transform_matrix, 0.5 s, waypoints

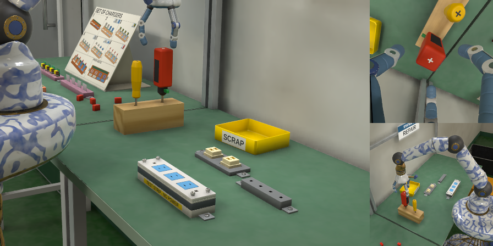R 573 -27 250, -1 0 -100, 40 91 -1, 88, tips 0 -52 149, 45 26 150, -45 26 149. Base. Camera -674 -937 467, 80 53 -28, 56 -83 3
matrix: -0.915 0.404 -0.011 0.573 0.404 0.915 -0.002 -0.027 0.009 -0.006 -1.000 0.250; gripper: 0.088; thumb: 0.000 -0.052 0.149; index: 0.045 0.026 0.150; middle: -0.045 0.026 0.149
base: 0.000 0.000 0.000

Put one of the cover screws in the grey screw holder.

matrix: -0.911 0.412 -0.020 0.573 0.412 0.911 -0.005 -0.027 0.016 -0.013 -1.000 0.250; gripper: 0.142; thumb: 0.000 -0.082 0.146; index: 0.071 0.040 0.147; middle: -0.071 0.041 0.147
